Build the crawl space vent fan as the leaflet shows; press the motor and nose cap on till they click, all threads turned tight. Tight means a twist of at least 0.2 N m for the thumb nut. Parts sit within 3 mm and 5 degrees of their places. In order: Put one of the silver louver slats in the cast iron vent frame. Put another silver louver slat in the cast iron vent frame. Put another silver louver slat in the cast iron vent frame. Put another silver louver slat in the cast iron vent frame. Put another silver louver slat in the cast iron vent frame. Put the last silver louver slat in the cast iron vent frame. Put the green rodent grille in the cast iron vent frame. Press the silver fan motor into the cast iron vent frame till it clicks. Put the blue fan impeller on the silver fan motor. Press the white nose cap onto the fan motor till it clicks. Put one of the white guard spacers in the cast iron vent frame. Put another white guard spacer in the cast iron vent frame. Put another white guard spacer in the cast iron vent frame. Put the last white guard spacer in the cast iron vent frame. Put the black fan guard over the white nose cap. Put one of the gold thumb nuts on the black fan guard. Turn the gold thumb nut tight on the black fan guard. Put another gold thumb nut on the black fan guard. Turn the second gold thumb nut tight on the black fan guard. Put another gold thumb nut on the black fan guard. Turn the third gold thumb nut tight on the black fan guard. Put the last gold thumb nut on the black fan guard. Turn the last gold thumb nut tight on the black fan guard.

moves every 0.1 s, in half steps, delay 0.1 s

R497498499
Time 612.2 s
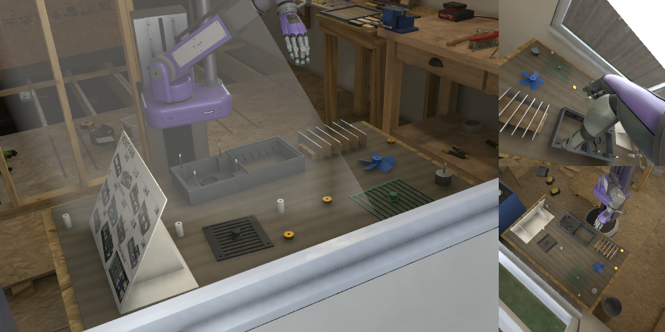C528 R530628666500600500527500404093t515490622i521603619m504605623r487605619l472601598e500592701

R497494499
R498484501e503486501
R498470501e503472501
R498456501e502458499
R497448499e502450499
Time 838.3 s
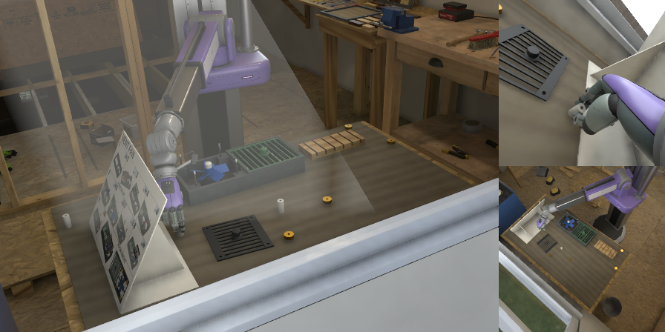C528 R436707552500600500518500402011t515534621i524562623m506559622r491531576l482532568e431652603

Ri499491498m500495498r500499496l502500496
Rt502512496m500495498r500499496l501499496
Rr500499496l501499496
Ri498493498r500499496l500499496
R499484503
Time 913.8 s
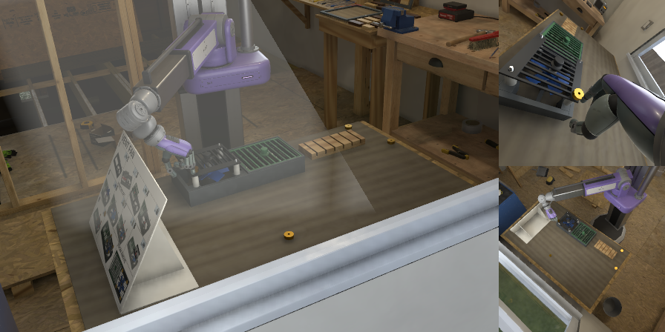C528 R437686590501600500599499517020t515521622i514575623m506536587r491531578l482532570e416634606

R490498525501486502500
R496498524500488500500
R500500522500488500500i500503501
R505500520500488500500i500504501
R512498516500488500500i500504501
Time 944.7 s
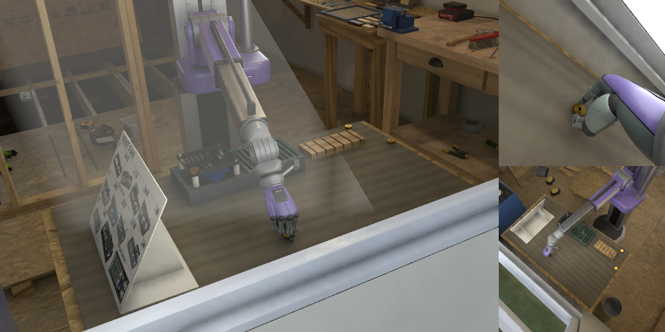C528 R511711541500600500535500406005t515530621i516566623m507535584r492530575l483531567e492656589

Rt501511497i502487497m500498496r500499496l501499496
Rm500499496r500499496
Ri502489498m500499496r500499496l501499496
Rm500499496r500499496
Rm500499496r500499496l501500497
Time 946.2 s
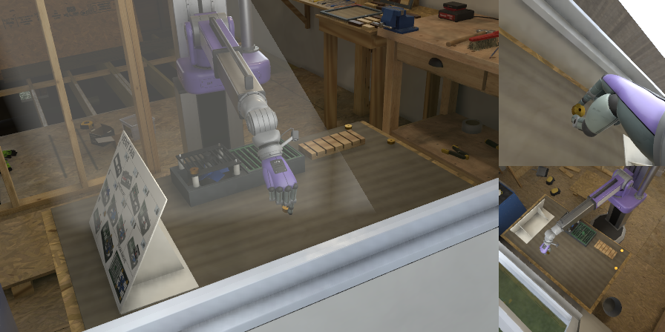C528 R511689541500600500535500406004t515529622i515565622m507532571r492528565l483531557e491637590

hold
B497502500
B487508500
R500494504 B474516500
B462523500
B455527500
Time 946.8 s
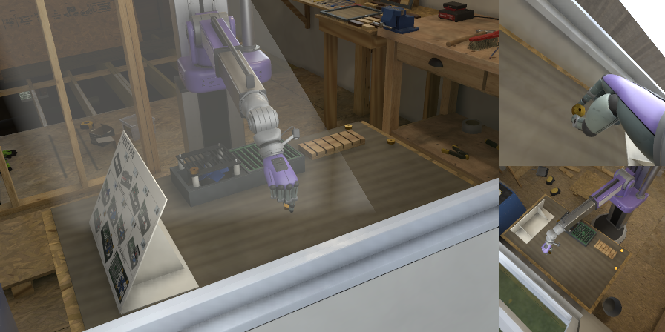C528 R512690547500600501535501406004t515529622i515565622m507532570r492529565l483531557e493637597

B453528500
B457525500
R497504493500498500500 B464521499
R489504492 B476514500
R499502498500500500500 B490506500
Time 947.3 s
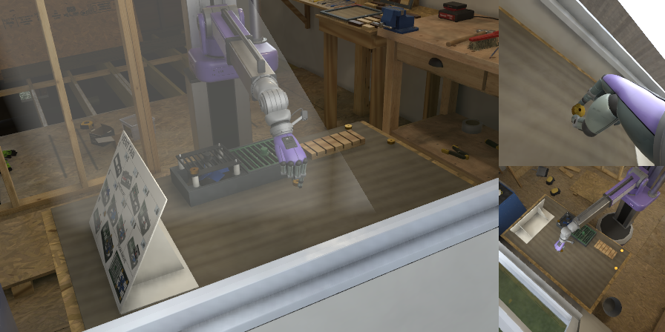C528 R519689573500600500535500406004t515529622i515565622m507532570r492529565l483531557e500637622

hold
hold
hold
hold
hold
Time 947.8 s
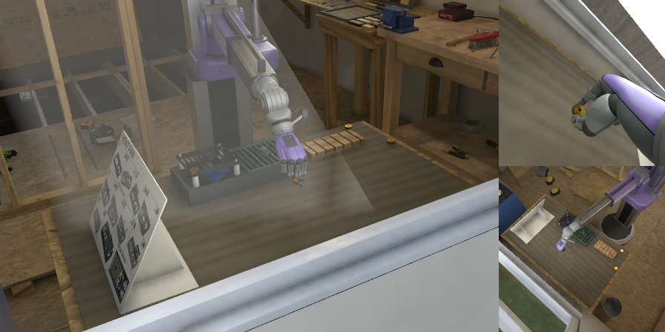C528 R520689576500600500535500406004t515529622i515565622m507532570r492529565l483531557e501637625

hold
R498470501
R495444504500498500500
R480434523500484500500
R461438543500468500500
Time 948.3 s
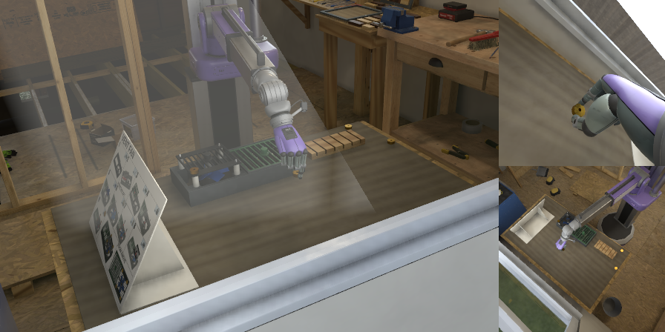C528 R520682576500600500537500407004t515529622i515565622m507532570r492529565l483531557e501632625

R437460568500450500500
R424484586502436499500
R414496594502428499500
R411500596502426499500
R412500593502426499500
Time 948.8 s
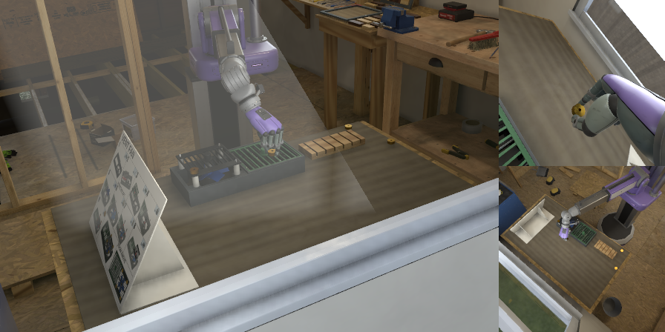C528 R501675596499600499579500439004t515529622i515565622m507532570r492529565l483531557e478625635

R413500591500426500500
R413500591500428500500
R413500591501428502500
R413500595504426503500
R414500599505426502500
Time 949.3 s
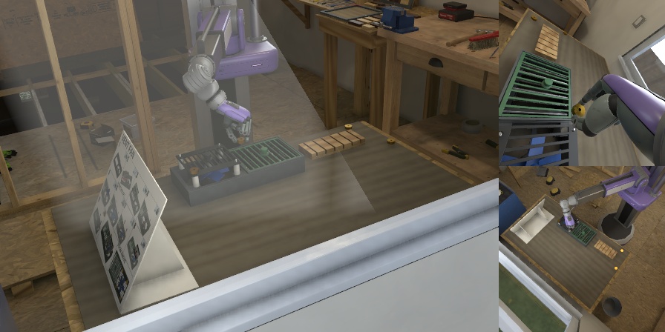C528 R478675620500600497600500502004t515529622i515565622m507532570r492529565l483531557e454625643

R423502593507432501500
R433506581507440501500
R457520554505460502500
R477532526503480501500
R491530509
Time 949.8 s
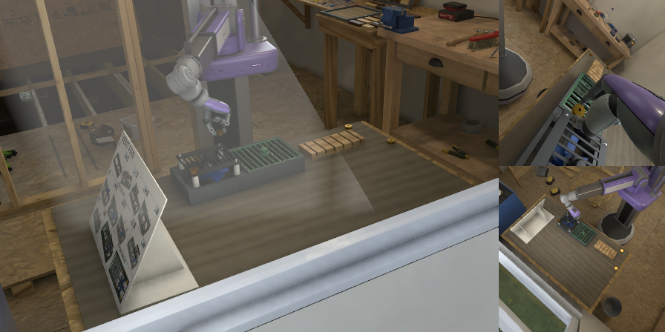C528 R462679640500600499587500550004t515529622i515565622m507532570r492529565l483531557e443627648

R497518504
R499510503
R501504502
hold
hold
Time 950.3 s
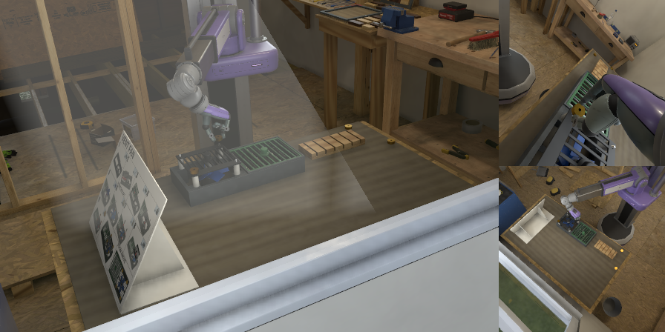C528 R461683640500600500586500551004t515529622i515565622m507532570r492529565l483531557e442631648

hold
R498500501501500502500
R497504499
R499508498503500501500
R500508500
R500508500
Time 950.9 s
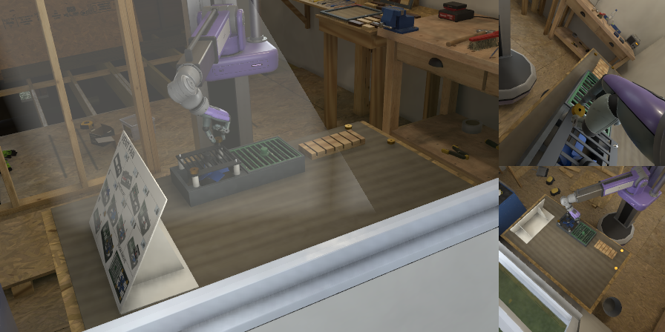C528 R461684640499600501586500551004t515529622i515565622m507532570r492529565l483531557e443632647

R498508501
R498506501
hold
hold
R498500501500546500500t502513496i502485497r499500498
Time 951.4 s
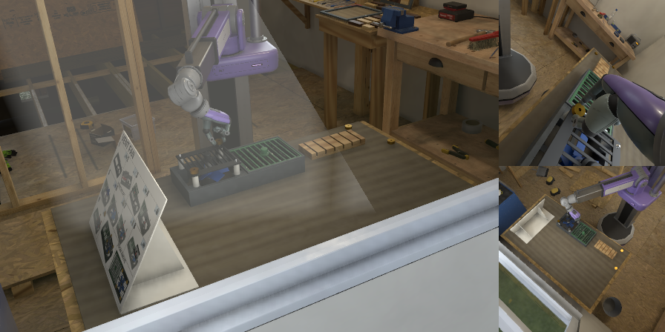C528 R461686640499600501586500551004t515530621i515565622m507532570r492529565l483531557e443634647

R498500501500594500500t503515495i503484496
R496498502498610501500t503515495i503482495
R496500502498612501500
R496500502497614499500
R496498502497606499500t502512496i501487497
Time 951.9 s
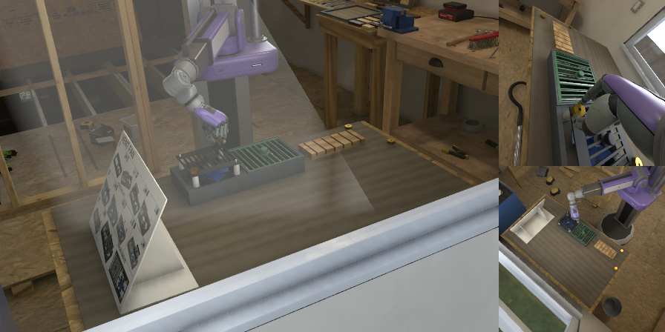C528 R461686640500600502595501468003t515530621i516565622m507532570r492528565l483531557e438634665

R496498502497566499500t500504499i500496499r500500499
Rt499500500i500501500r501500500
R497500499498504501500t500499500r500500499
Rt500499500i501500500r499500500
Rt500499500i501500500r499500500
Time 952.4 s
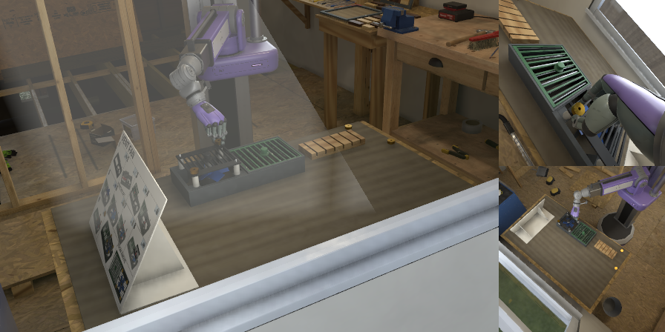C528 R461686640501600501575500434006t515529622i516567623m507532570r492528565l483531557e441634679

Rt500497500i500502500
Rt500492500i500506500m500500503r500500503l500500503
Rt500493500i499508500m500501507r500501506l499500505
Ri499505500m500500509l499501510
R499498503i499501500m499503512r500500505l500501506
R492496511498500501500r500501503
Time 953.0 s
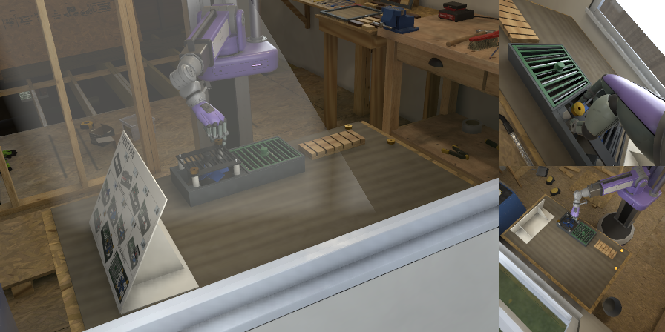C528 R461686640501600501575500434017t515522622i516575623m507532578r492529571l482531564e441634679

R485494516r500501503l500501502
R482494509498494501500m500501503r500501503l500501502
R479498497498486501500m500501502r500501503l500501502
R476498492500482500500m500501502r499501503l500500505
R472498493500482500500i500494500l500500504
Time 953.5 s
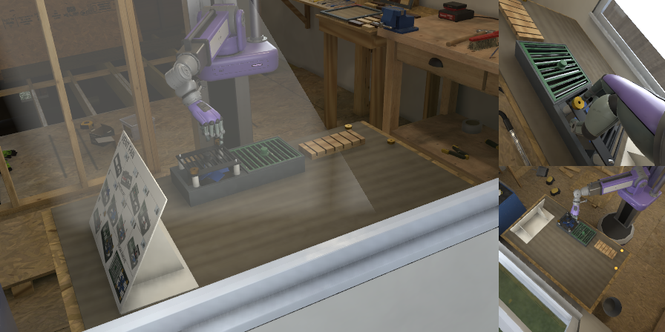C528 R457685640500600500579500439021t515521622i515579623m506535586r492530576l482533567e438633680

R474500501500482500500i500492500l500500502
R477500511500482500500l500500501
R485498516500482500500i501493500
R492498520500482500500
R499500521501482502500
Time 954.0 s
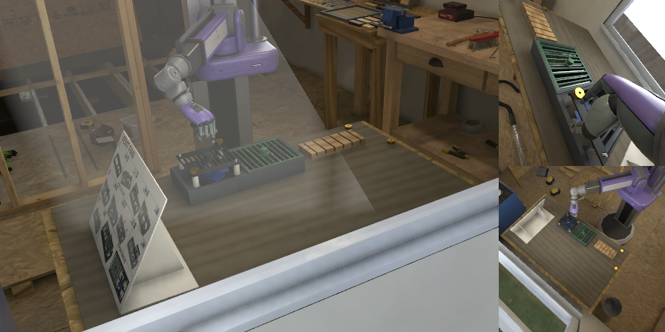C528 R451685642500600499588499453017t515521622i514572623m506536587r491531578l482532570e431633676

R505500520503482501500i501499500
R510498515502482499500i500503500
R512498512500482500500i499504500
R515500508500482500500
R518500500500482500500i499505500
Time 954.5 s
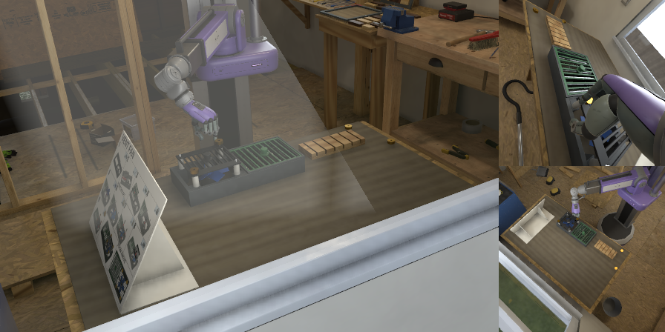C528 R453685646500600500595500468017t515521622i515570623m506536587r491531578l482532570e431633676

R518498491500484500500i500505500
R517498485500484500500i499507500
R512498479500482500500i499509500
R508500474500482500500i498510500
R503500470500484500500i497510500
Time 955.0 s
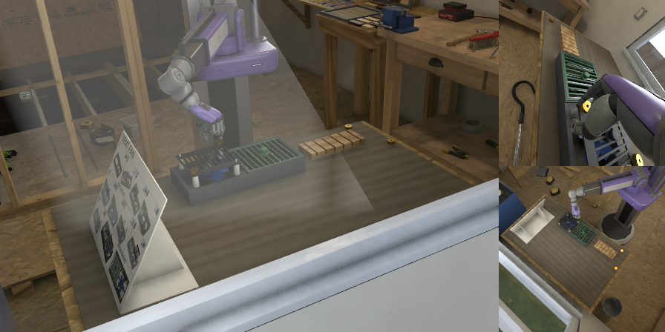C528 R457685644500600500599500485018t515521622i517572623m506536587r491531578l482532570e434634669

R497500470500486500500i497504500
R492500475499484498500i497499500
R490500478499484498500i498496500
R485498483500484500500i499495500
R481498487500482500500i500494500
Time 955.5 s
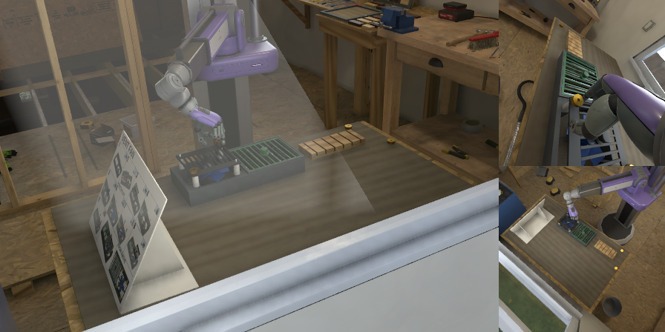C528 R456686637500600500600500501022t515521622i513581623m506536587r491531578l482532570e434634658

R478498495500482500500i501493500
R478500504500484500500i501493500
R482500513500484500500i501492500
R485498520501482502500i501492500
R491498527501480502500i501493500
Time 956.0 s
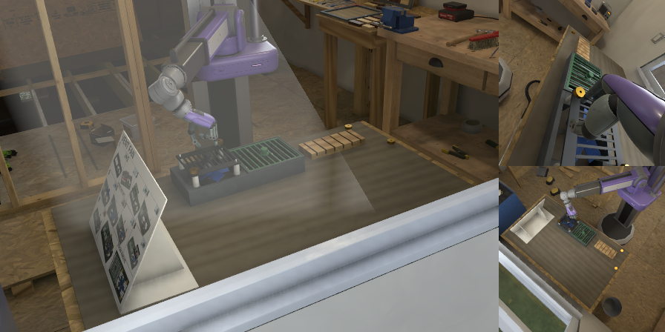C528 R451686636501600500599499516018t515521622i514573623m506536587r491531578l482532570e430634652

R500498522500480500500i501499500
R506500517500480500500i500502500
R510500515500482500500i500504500
R515500513500482500500
R520498508501484502500i500505500
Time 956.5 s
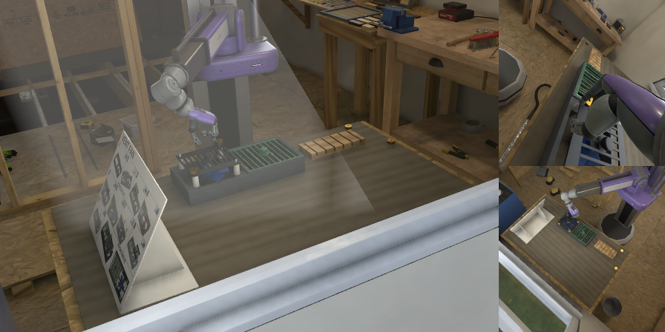C528 R452686641500600500594500533017t515521622i515571623m506536587r491531578l482532570e431634653

R521498499501484502500i499506500
R522498491500482500500i499507501
R521500483499482498500i498508501
R515500481500484500500
R509500487500492500500
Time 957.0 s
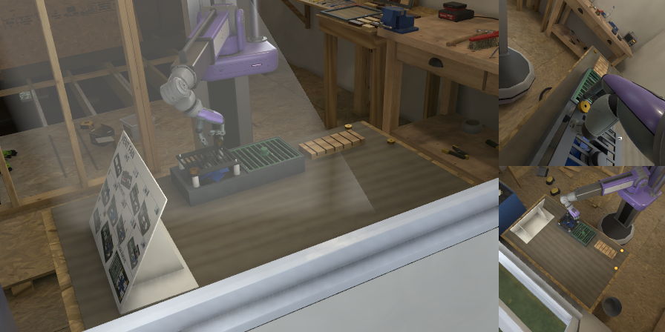C528 R457686640500600500587500549021t515521622i516579623m506536587r491531578l482532570e438634648

Ri498497500
Ri498496500
Ri499494500
Ri500493499
Ri500492499
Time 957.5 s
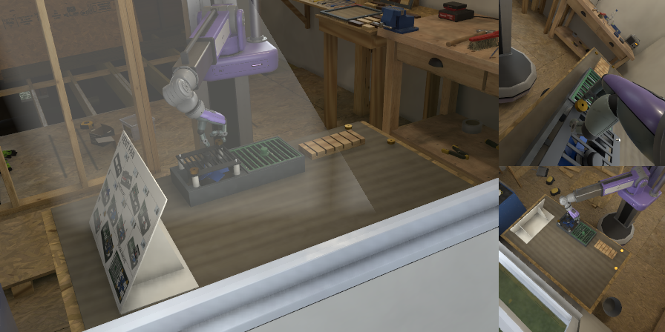C528 R458686639500600500586500551021t515521622i514579623m506536587r491531578l482532570e440634646

Ri500492499
Ri500491499
R496498497
R500498491500500500500i501490500
R504498485i501489500
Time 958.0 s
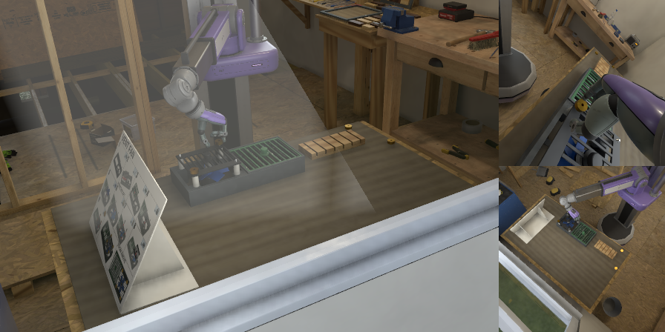C528 R458686638500600500586500551021t515521622i514579622m506536587r491531578l482532570e440634646

R500498478i501488500
R493498477i501488499
R484498481i501487499
R476498487
R471498496i502489499
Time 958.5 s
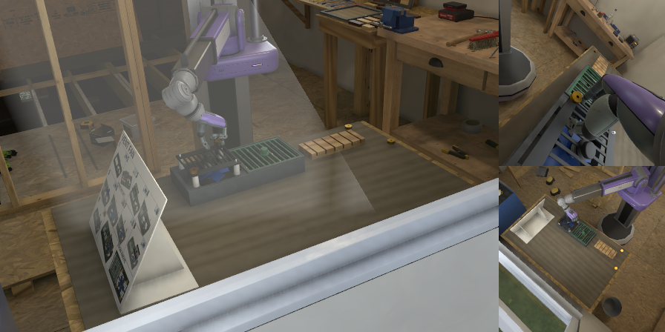C528 R458686633500600500586500551019t515521622i514574623m506536587r491531578l482532570e440634641

R471498505
R477498513i501500500
R484500517i499507501
R487500519i499509501
R493498521
